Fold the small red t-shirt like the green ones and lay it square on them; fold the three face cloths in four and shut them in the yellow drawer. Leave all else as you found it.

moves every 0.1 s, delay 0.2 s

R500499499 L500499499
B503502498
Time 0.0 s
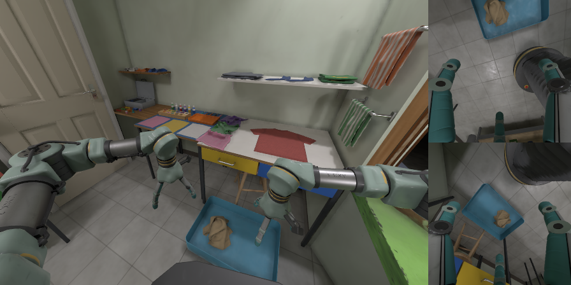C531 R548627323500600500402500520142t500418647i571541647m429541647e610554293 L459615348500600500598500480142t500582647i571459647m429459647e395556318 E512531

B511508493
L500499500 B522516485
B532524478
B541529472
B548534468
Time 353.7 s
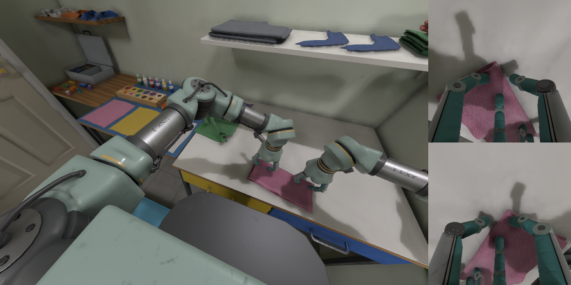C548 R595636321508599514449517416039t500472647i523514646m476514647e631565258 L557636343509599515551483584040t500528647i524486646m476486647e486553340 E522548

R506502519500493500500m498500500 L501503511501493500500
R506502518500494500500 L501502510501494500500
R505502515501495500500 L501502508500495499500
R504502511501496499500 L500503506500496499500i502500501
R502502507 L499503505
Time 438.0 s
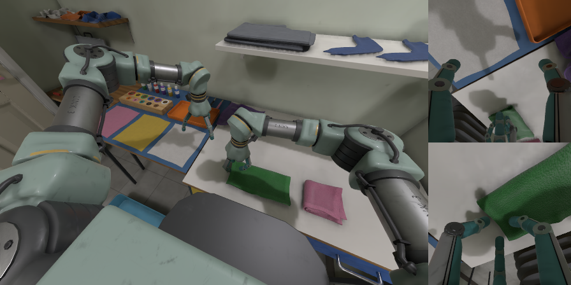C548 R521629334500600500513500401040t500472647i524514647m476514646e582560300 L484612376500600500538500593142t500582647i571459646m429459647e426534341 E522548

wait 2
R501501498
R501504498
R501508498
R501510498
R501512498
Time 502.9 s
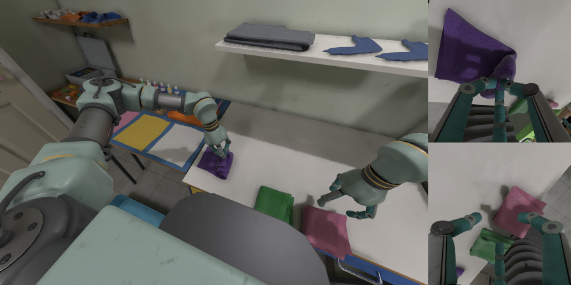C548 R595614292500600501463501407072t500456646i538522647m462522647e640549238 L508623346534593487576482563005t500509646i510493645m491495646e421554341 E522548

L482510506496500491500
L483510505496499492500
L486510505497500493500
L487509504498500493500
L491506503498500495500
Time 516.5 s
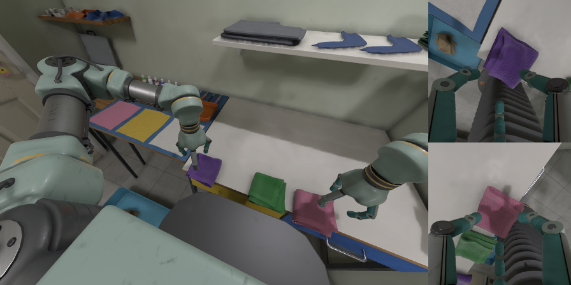C548 R595614292500600500463500407072t500456646i538522647m462522647e640548237 L481611333500600500579500561078t500547647i541477646m459477647e412538336 E522548

B440464500
R500499498 B439463500
B438463500
B439464500
B440465501
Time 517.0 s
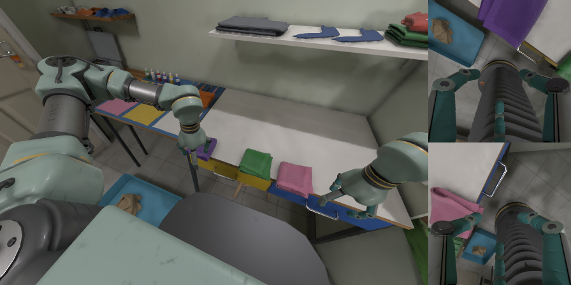C548 R595614292500600500463500407072t500456646i538522647m462522647e640548238 L481611333500600500579500561078t500547647i541477646m459477647e412538337 E522548

B443466501
B447468500
B452471500
B457474500
L499500501 B464478500
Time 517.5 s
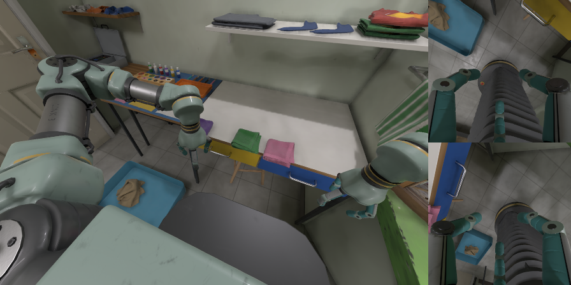C548 R596614293500600500463500407072t500456646i538522647m462522647e640548239 L481611334500600500579500561078t500547647i541477646m459477647e412538338 E522548

B471483500
B479488500
B487492500
hold
hold
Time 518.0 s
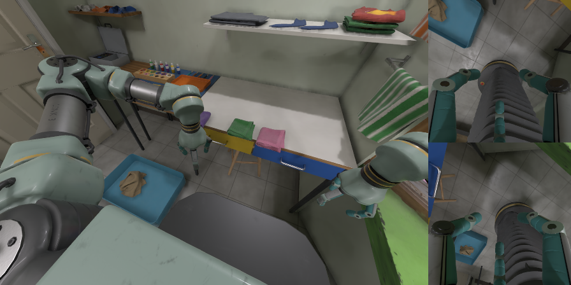C548 R595614293500600501463500407072t500456646i538522647m462522647e640548240 L481611334500600500579500561078t500547647i541477646m459477647e412538338 E522548

hold
hold
hold
hold
hold
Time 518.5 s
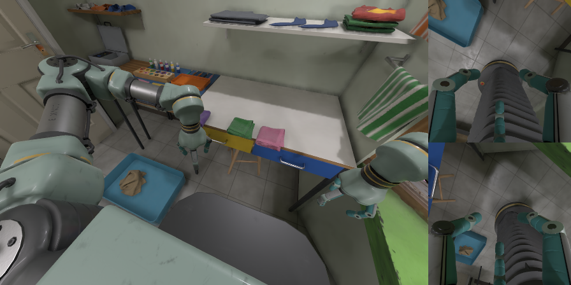C548 R595614292500600500463500407072t500456646i538522647m462522647e640548238 L481611333500600499579500561078t500547647i541477646m459477647e412538336 E522548

hold
hold
hold
hold
hold
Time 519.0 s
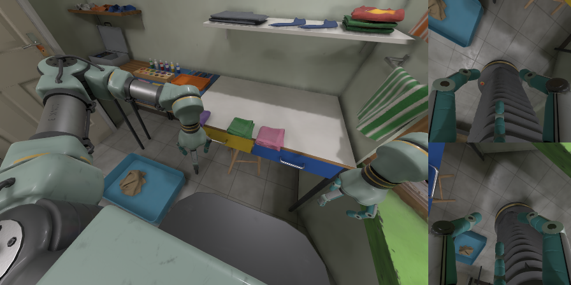C548 R595614293500600500463500407072t500456646i538522647m462522647e640548238 L481611334500600500579500561078t500547647i541477646m459477647e412538337 E522548

L500499498
L502500496498502499500
L504502493496503497500
L507504490494505495500
L510506487493507494500e500505501
L513506484491508492500e501506501
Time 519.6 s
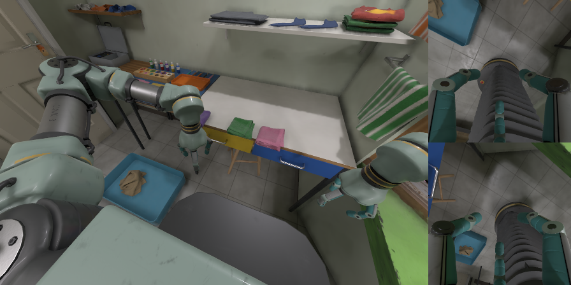C548 R595614292500600500463500407072t500456646i538522647m462522647e640548238 L482612332502600497580500560078t500547647i541477646m459477647e412539337 E522548

L516506480490509490500e501508501
L519505477488510488500e501512502
L521505475487511485500e499513501
L524503474486510483500e499514501
L527502473486509480500e499517501
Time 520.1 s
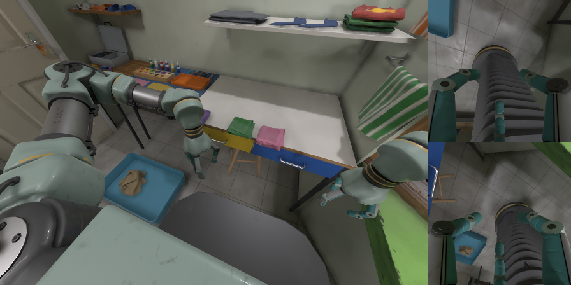C548 R595613292500600500463500407072t500456646i538522647m462522647e640548238 L490614323515597480588496548078t500547647i540477646m459477647e412542337 E522548

L531498474486508478500e498517500
L533495476487506475500e498519500
L534494480487503473500e497521499
L536489486488499472500e496522498
L536488493490495471500e497523497
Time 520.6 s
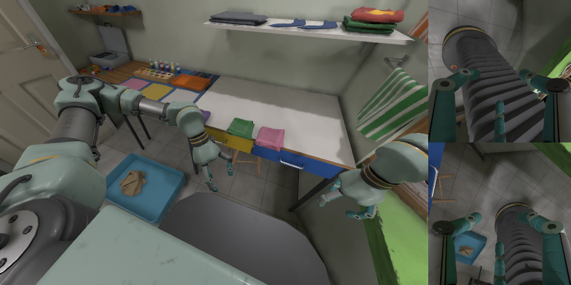C548 R595615292500600500463500407072t500456646i538522647m462522647e640548238 L504615311541581457589475539078t500547647i540477646m459477647e412550338 E522548

L536487501492491472500e497523497
L535488510495487473500e498522497
L532491520497483475500e497524496
L528495530500479477500e496524495
L523500542501474481500e496525494
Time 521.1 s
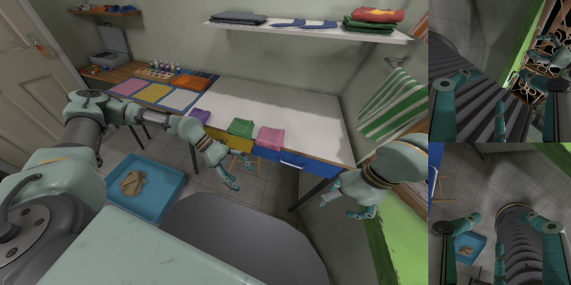C548 R595614292500600500463500407072t500456646i538522647m462522647e640548238 L522609311575549455566446552078t500547647i540477646m459477647e411559337 E522548

L518504552500470486500e498522495
L512508561499467492500
L504514567499466497500
L495521568499465501500
L485529565498466505500e500518495
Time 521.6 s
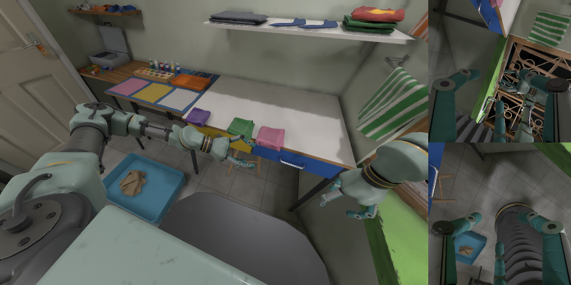C548 R595614292500600500463500407072t500456646i538522647m462522647e640548238 L532610335595529493525435572078t500547647i540477646m459477647e409568335 E522548

L476536561498467509500e500518495
L468543554497469514500e500519494
L461548546497471517500e501516495
L456551537495473520500e501515495
L452552528494476521500e500514495
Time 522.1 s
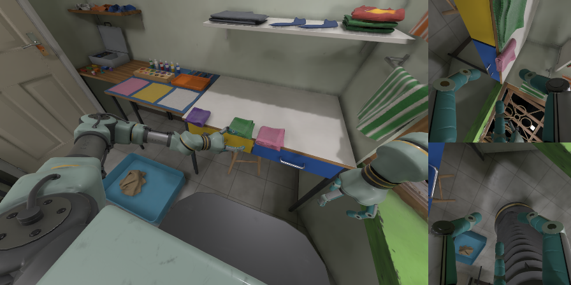C548 R595614292500600500463500407072t500456646i538522647m462522647e640548238 L524624362585539536496437578078t500547647i540477646m459477647e408576332 E522548

L450551519493480523500e501514495
L450548510496484524500e501513495
L455539505502490525500e502515495
L467524504512497522500
L481507504519503518500
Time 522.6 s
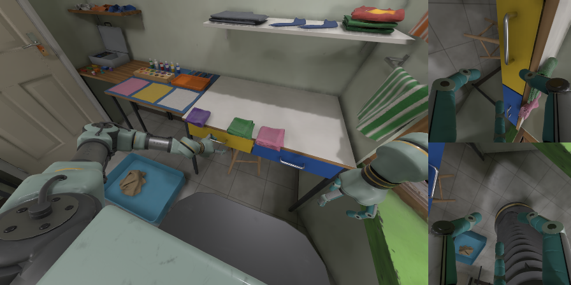C548 R595614292500600500463500407072t500456646i538522647m462522647e640548238 L499651375547568557489441580078t500547647i540477646m459477647e408583329 E522548

L492496504521505513500
L498491502520505510500
L500490502518505507500
L500490500515504506500
L500490500513503505500
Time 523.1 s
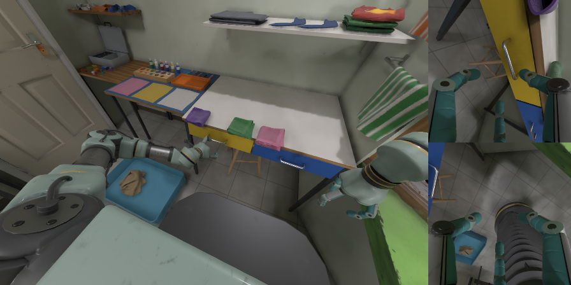C548 R595614292500600500463500407072t500456646i538522647m462522647e640548238 L492653378533560573509421560078t500547647i540477646m459477647e408588327 E522548

L500491499510503504500
L500493499508502502500
L500494499505501501500
hold
hold
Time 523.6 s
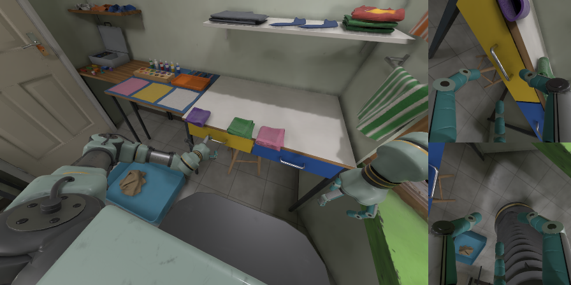C548 R595614292500600500463500407072t500456646i538522647m462522647e640548238 L492649378533548581517412545078t500547647i540477646m459477647e408591325 E522548

L500499499501500500500
hold
hold
hold
L501500502t500492500i493504500m507504499
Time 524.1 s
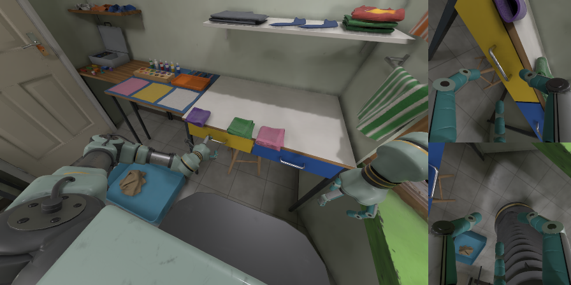C548 R595614292500600500463500407072t500456646i538522647m462522647e640548238 L492648378533547582518412543078t500547647i540477646m459477647e408592325 E522548

L502502506501500500500t500488500i490506500m511506499
L504505510502500499500t500488500i490506501m511506500
L504507512503500499500t500489500i490506500m510506500
L505509513503500498500t500495499i493503499m506504499
L505509513503500498500t500498500i497501500m502501500
L505509514503500498500t500495499i494503499m506503499
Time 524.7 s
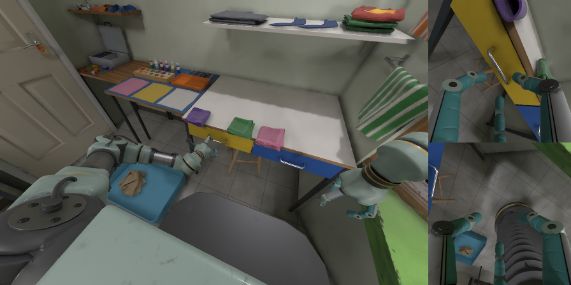C548 R595614292500600500463500407072t500456646i538522647m462522647e640548238 L493651382534544583517410541050t500533647i529484647m471484647e411593325 E522548

L505508513504500499500t500487497i486509495m515508495
L505507512503501499500t500498499i497502499m503502499
L504506510503500499500t500503501i503498501m497498501
L503504507
L502502505
